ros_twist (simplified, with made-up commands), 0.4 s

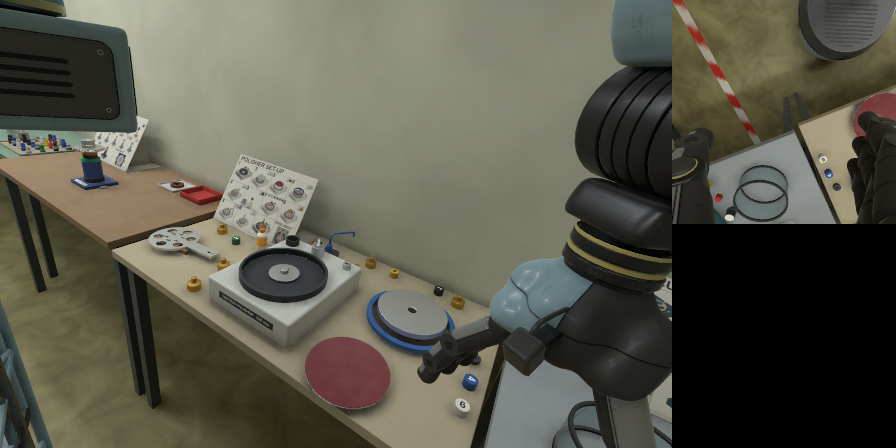R 453 -389 350, 0 0 -100, 2 100 0, 152, tips 0 -92 176, 30 90 178, 0 90 178, -30 90 178. Base. Camera 163 -456 630, 52 75 -41, 85 -51 13

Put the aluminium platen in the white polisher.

twist: {linear: {x: 0.087, y: 0.088, z: -0.004}, angular: {x: -0.02, y: 0.00, z: -0.55}}
gripper: {position: 0.132}
thumb: {thumb_x: 0.000, thumb_y: 0.032, thumb_z: -0.001}
index: {index_x: 0.000, index_y: -0.033, index_z: -0.002}
middle: {middle_x: 0.000, middle_y: -0.033, middle_z: -0.002}
ring: {ring_x: 0.000, ring_y: -0.033, ring_z: -0.002}
cmd_vel: {linear: {x: 0.001, y: 0.000}, angular: {z: 0.002}}
